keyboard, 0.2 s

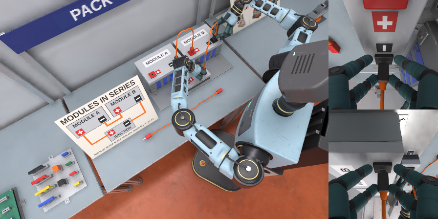R 259 848 806, -53 78 -32, 53 1 -85, 32, tips 19 -24 131, 19 24 131, -19 15 130, -19 -15 130. L 156 918 610, 52 79 33, -53 0 85, 33, tips 19 24 131, 19 -24 131, -19 -15 130, -19 15 130. Base. Camera 1012, -5 92 38, 100 6 0

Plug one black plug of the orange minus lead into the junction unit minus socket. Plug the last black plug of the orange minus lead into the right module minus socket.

R> f1 L> w1 x1
